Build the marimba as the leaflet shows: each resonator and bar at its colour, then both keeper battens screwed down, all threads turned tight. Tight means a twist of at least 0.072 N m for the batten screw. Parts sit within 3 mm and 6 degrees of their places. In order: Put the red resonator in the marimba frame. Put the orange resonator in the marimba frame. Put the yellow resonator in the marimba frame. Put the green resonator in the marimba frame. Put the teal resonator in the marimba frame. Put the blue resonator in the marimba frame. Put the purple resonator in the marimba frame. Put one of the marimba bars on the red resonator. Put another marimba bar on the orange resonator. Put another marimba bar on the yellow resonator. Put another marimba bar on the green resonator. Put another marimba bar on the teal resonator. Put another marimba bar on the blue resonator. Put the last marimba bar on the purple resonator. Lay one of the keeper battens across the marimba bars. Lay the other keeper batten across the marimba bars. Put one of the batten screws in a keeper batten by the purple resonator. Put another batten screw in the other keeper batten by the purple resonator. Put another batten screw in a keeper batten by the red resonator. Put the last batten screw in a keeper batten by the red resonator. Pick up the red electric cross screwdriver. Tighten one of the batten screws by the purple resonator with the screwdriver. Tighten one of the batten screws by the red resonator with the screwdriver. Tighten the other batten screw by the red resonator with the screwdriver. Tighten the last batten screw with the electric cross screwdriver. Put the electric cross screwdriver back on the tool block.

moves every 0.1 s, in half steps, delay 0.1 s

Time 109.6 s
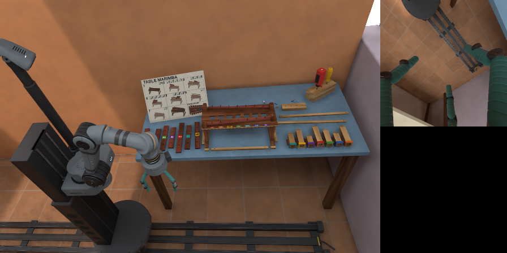C547 R426774407500600500508500600128e369693418

hold
R500494500
R500482500e500482500
R500468500e500466500
R500466500e500462500
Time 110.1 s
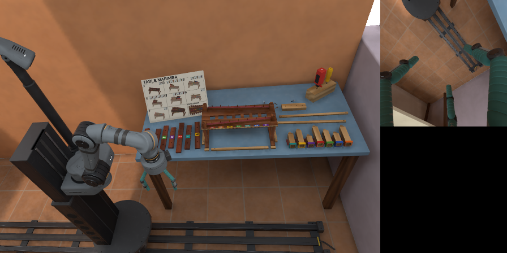C547 R426770407500600500508500600128e369689418

R500478500e500474500
hold
hold
hold
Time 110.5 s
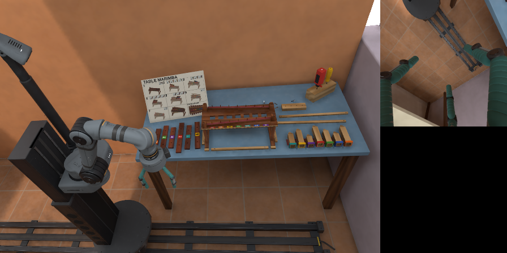C547 R426767407500600500508500600128e369686418

hold
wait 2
B504500502
B509500505
B514500507
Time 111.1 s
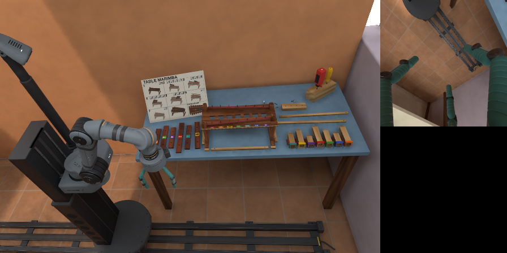C547 R427767407500600500507500600128e371686418

B518500510
R500500500 B523500513
B528499515
B533499517
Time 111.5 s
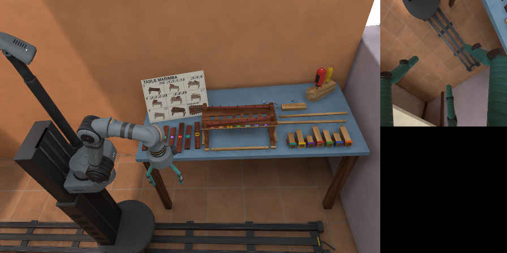C547 R437767411500600500504500600128e381686420

B538499520
B543497522
B547496524
B550496526
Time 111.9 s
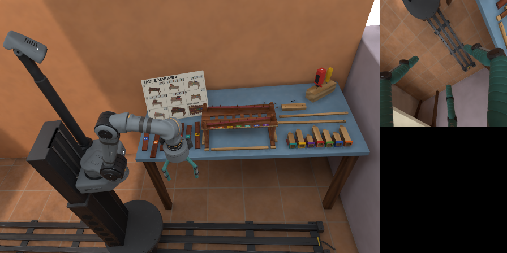C547 R456767418500600500498500600128e401686423

B554494528
B557492530
B560491531
B563489533
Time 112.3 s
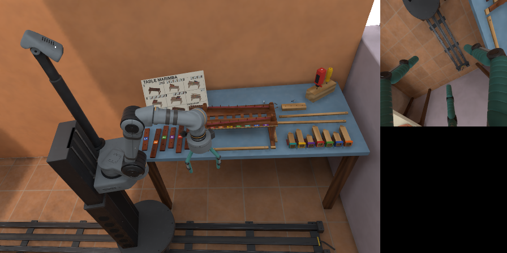C547 R481767427500600500489500599128e427686427

B566487534
B568485535
B569482536
B570480536
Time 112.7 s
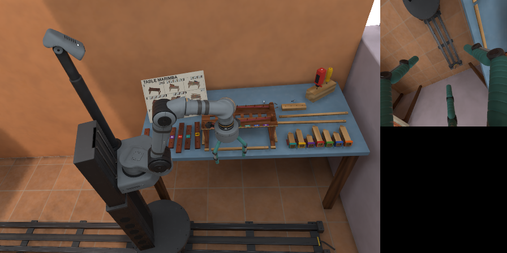C547 R512767438500600500479500598128e458686433

B571478537
B571476537
B570474537
B569472537
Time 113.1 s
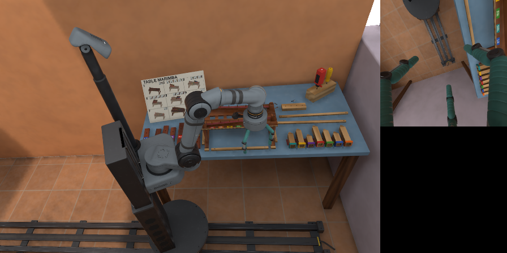C547 R543767451500600500468500595128e490686439

B567470537
B565469536
B563468536
B561467535
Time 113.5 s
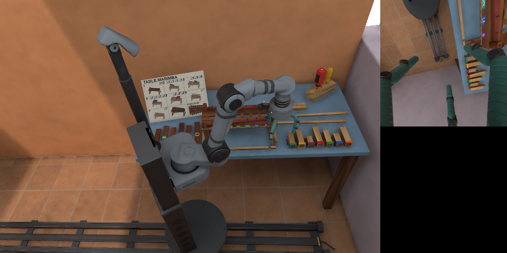C547 R573767462500600500458500591128e521686444

B558467534
B554466532
B551466531
B548468529
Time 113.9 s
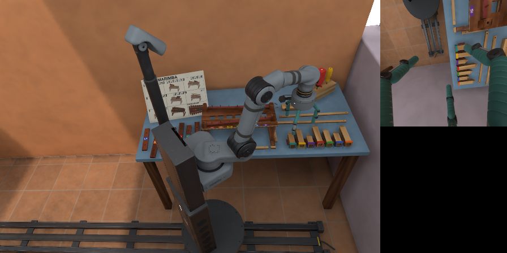C547 R598767473500600500449500586128e548686449

B544469528
B539470526
B535472524
B532474521
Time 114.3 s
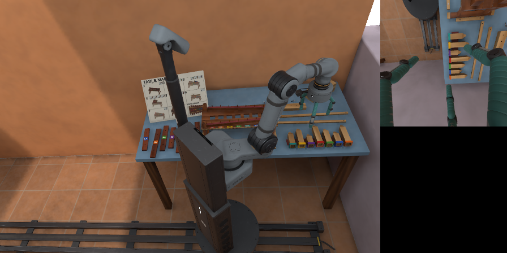C547 R617767481500600500442500582128e568686453

B528476519
B524479517
B520482515
B517485512
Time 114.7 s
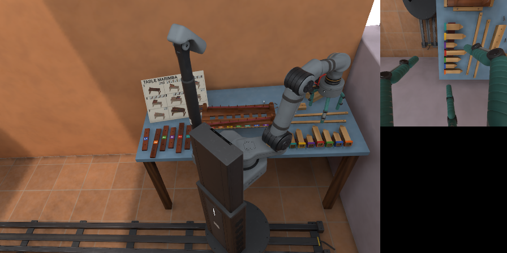C547 R629767487500600500438500578128e581686456

B513488509
B509491507
B505495504
hold
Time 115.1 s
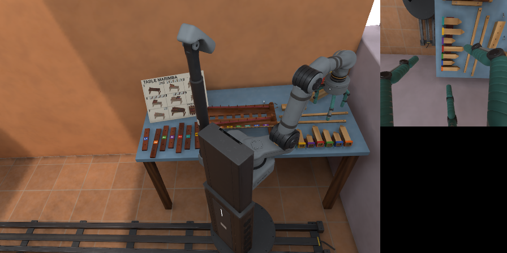C547 R635767489500600500436500576128e586686457

hold
hold
hold
R500502500501500501460
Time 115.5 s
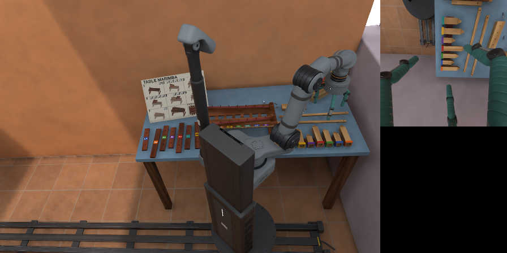C547 R634767490500600500436500576128e586686457

R500510497504506507460
R500522494505512514460
R502538490513520526460
R502552487519528535460
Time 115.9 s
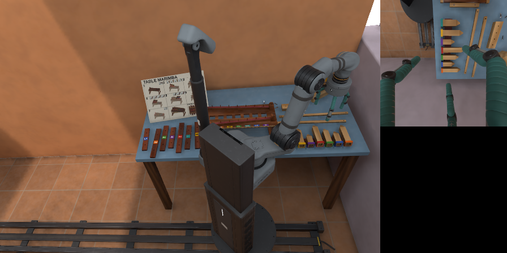C547 R634770489492600504441493580113e592688456

R503560483524534540460
R503560483527536543460
R502558482528538542460
R502558482528538539460
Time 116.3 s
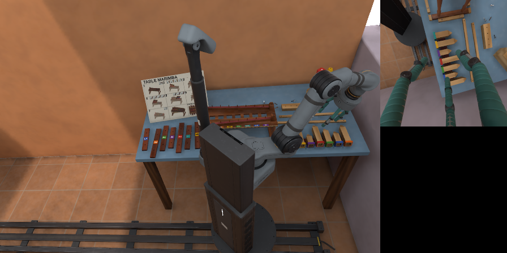C547 R635783486467591526469463587077e609695449

R502558482528540539460
R502556482528540539463
R502554482530540538500
R502554482530542538500
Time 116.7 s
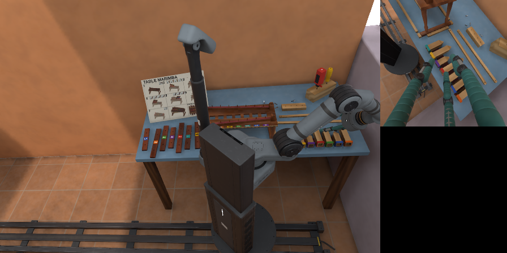C547 R635795482455569556508441580041e625709436

R501554480528544536500
R501554480527544535500
R502554479527546532500
R501552480526546531500
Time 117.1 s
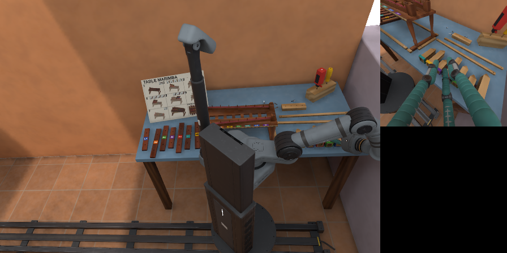C547 R635807478462542582548433556026e635728419

R501550480524548532500
R501550480524548532500
R501548480522546529500
R501546483519542526500
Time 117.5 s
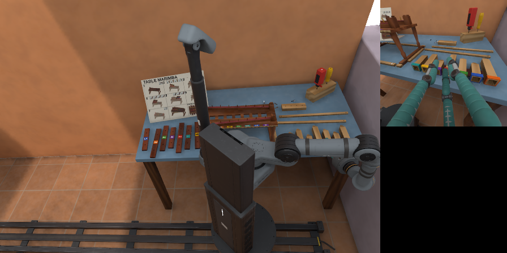C547 R635818474488517598577440520026e636750403

R501544499513534520500
R501540518508522514500
R500530530503510509500
R502520528
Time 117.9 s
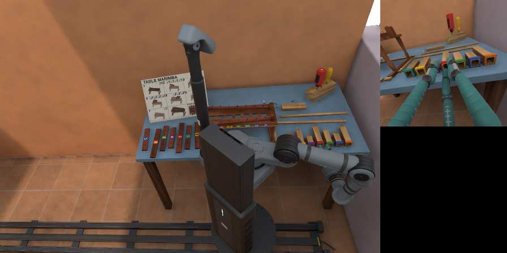C547 R636827475508506600587450496026e635765401

R501510516
hold
hold
hold
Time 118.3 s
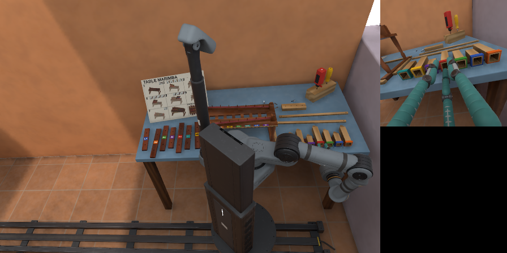C547 R636829478508507599587450496026e635765403

hold
R502502511501500499500
R505504523
R506504530500500497500
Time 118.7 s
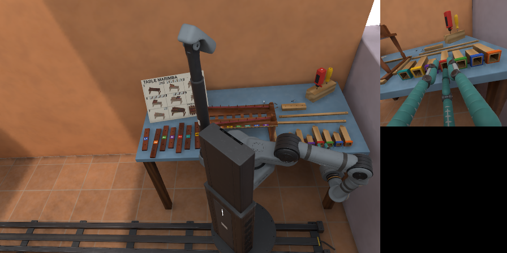C547 R636829479508506600586450496026e636766405

R505502528
R502502526
R502502520
R501500513
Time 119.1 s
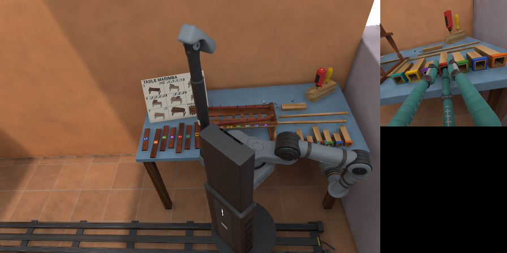C547 R637830485508506599586449496026e637767411

hold
hold
hold
R499500499500500500474
hold
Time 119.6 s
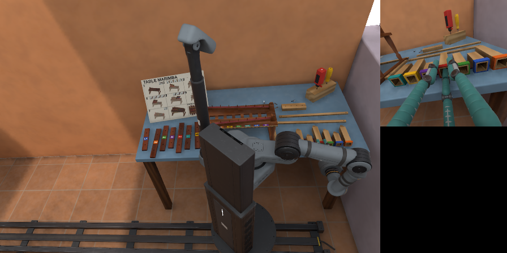C547 R638830486508506599586449496026e637767411

hold
hold
hold
hold
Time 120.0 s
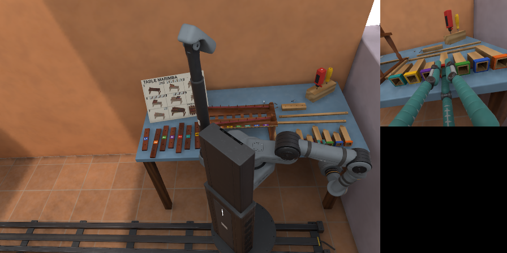C547 R637830486508506599586449496014e637767411

hold
hold
hold
hold
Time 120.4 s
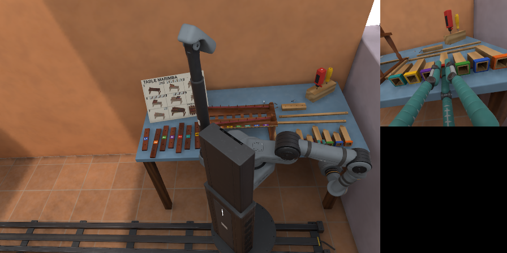C547 R637830486508506599586449496013e637767411

R500490500
R500470500
R492452515500492494500
R480442540502478487500
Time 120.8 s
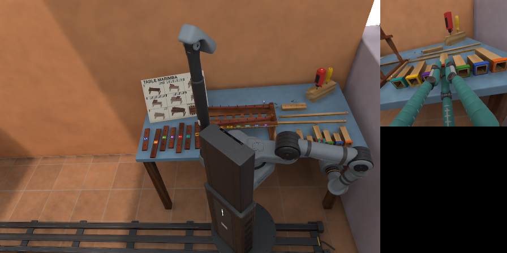C547 R637824487507507600585448498013e638760412

R464434567503464480500
R452428583504456475500
R443424589502452470500
R438424588504450469500
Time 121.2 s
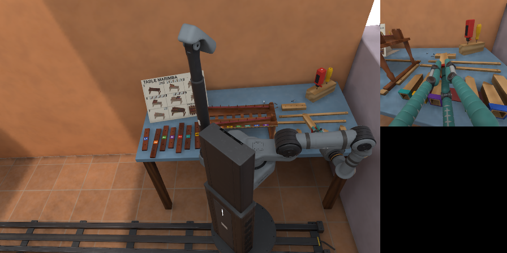C547 R628809504478509597571433522013e641744433

R436426587505450468500
R433426587505452468500
R431426584504454466500
R429428583505456465500
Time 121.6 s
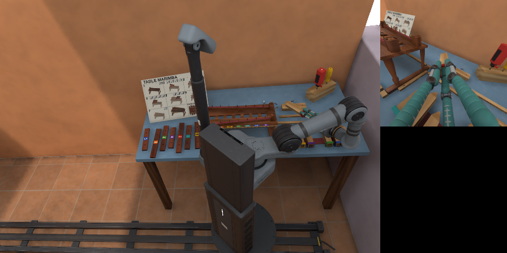C547 R614793523447518583540419543013e633724457

R427428577505456465500
R423430572504458466500
R414430566504458466500
R406432558504458466500e411438548
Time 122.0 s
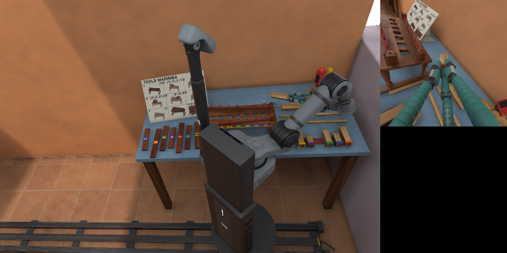C547 R598777539430534563502413549013e616707475

R399434548503458468500
R398436535503458468500
R392440525503458465500
R386444516501458463500
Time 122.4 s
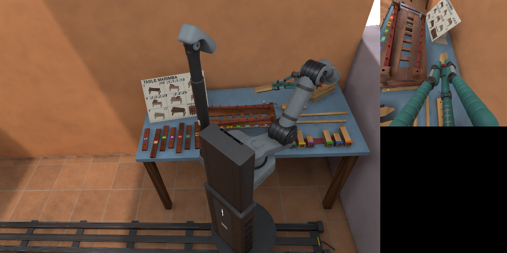C547 R575764548426554540463417543013e595695482

R384446505503458462500
R384448496504456461500
R383452489504458461500
R383456483504460461500
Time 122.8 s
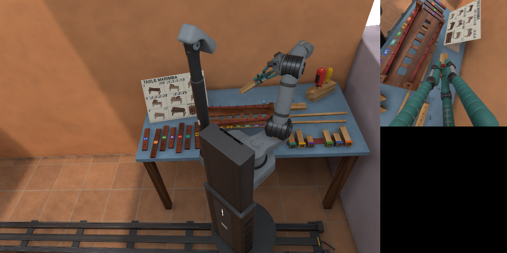C547 R550753548437575518429434525013e573687482

R382462476506460462500
R381468469507460463500
R381480463507460466500
R381490455504460466500
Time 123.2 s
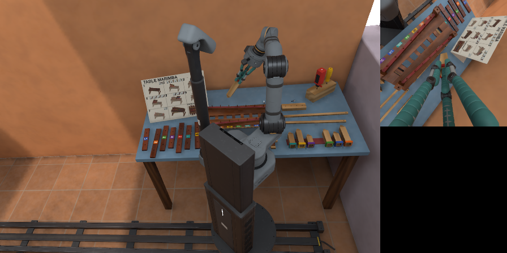C547 R524746543458590506409458498013e557683480

R384504449501462466500
R389516445500462465500
R399522444501464466500
R413522448503468468500
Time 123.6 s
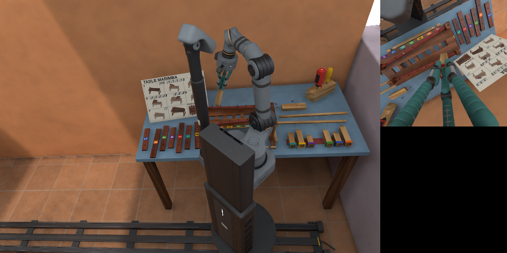C547 R500748532483599498405483472013e542683483

R432526454505472473500
R450532467505478482500
R471534481502488490500
R489532491500496497500
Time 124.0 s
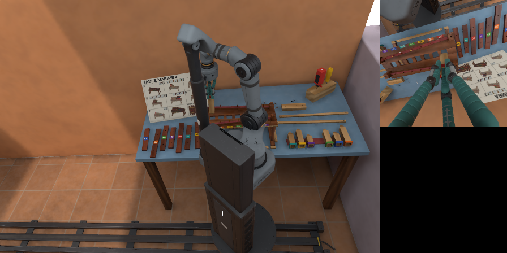C547 R488755525500600500410499457013e531683485

R499524499
hold
R501502499500500500500
hold
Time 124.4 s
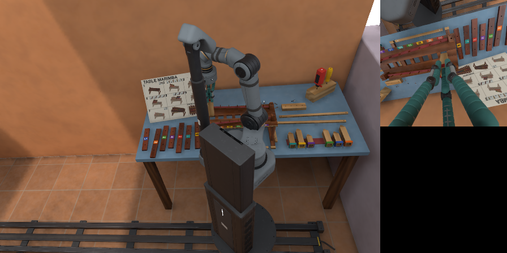C547 R488758525499600500410499457013e532683485

hold
hold
R501518501
R500542503
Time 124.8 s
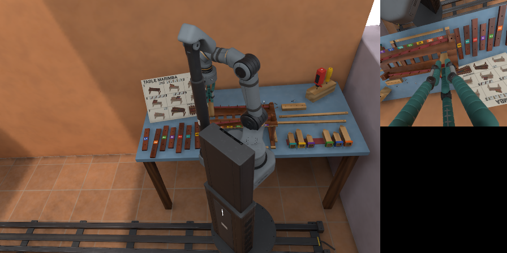C547 R488760525500600500410500457013e531683485

R500568503
R501588501
R503600500
R501602499
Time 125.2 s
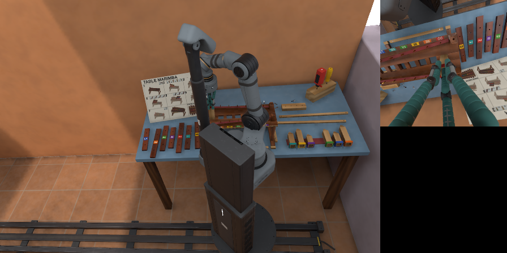C547 R489778525500600499410500457013e529685488

R501588499
R500570500
R500550500
R501534501
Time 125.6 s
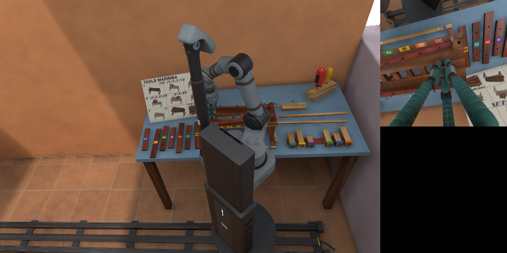C547 R488794525500600499410500457013e524687493

R500516500500500500500
R501504499
R500502500
hold
R500502500500500500513
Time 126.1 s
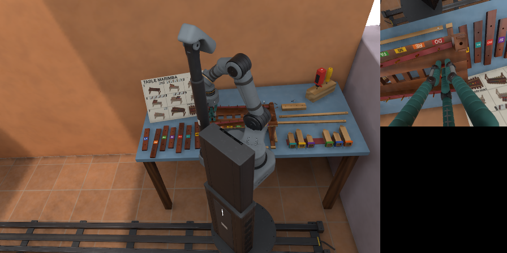C547 R489796525500600500410500457013e524687493

hold
hold
hold
R500498500
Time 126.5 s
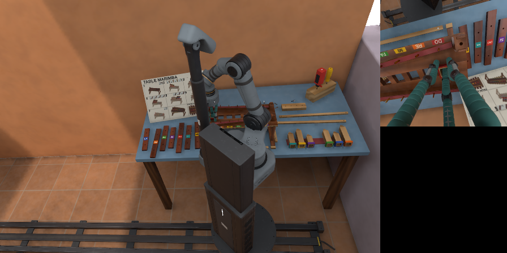C547 R489796525500600500410500457026e524687493

R500480500
R503458503500502500500
R518442513497506503500
R537438528494512505500
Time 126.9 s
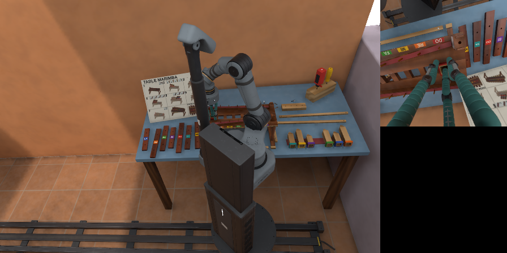C547 R489790525499600500409499458026e528686491

R568452549490524510500
R594470563487532512500
R611482563487536518500
R618486556485538522500
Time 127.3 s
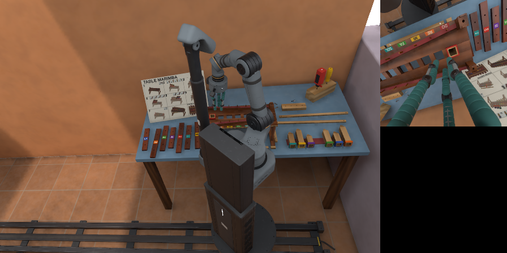C547 R505781536490599493404489475026e540686493

R621490548485540525500
R620494541486540529500
R622498534486542535500
R624498527489544538500
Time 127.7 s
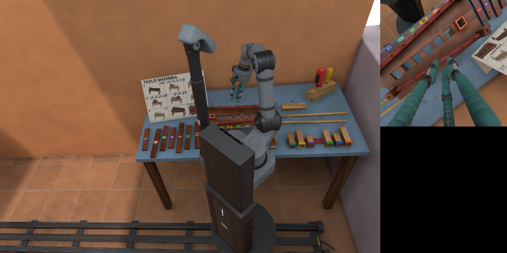C547 R531778545466593489406467507026e559690499

R625498520490546539500
R624498516493548539500
R624500507494546541500
R626500497496546539500
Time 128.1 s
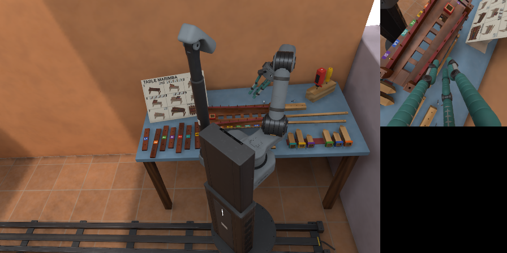C547 R559778548438578500428442539026e584698500

R626502486496546537500
R624506474496544534500
R620512464496540534500
R618518456495538532500
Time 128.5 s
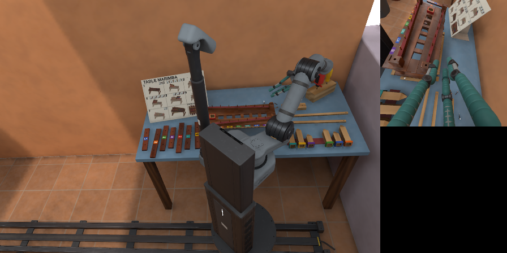C547 R586779543422558522463428559026e608709491

R614526446496538531500
R607530439498538530500
R601536433499538531500
R600542431500540530500
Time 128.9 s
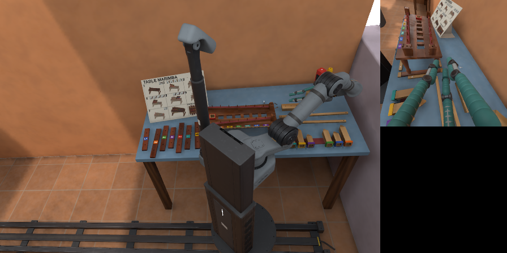C547 R610784530419540544499425566026e628724475

R596548430502542528500
R593550427502542526500
R590554427503544524500
R589558425505546523500
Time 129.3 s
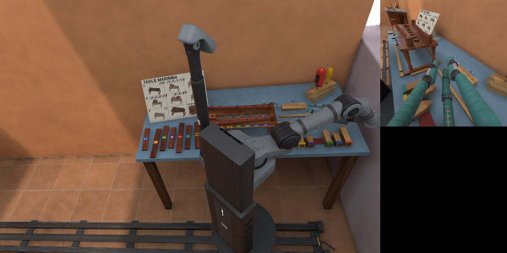C547 R630795514430522568534427559026e640742454

R587562424506548521500
R586562422505548520500
R586562422504550519500
R585562421501552518500
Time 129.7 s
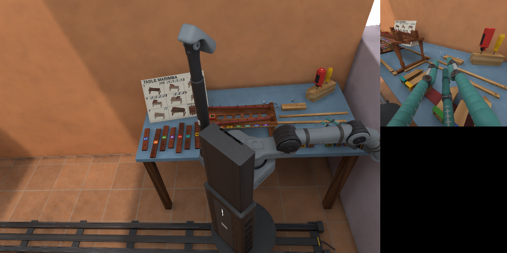C547 R648808496455508589564433538026e641761432

R582562418501550518500
R581558416501550518500
R572552422502546517500
R560546433501540516500
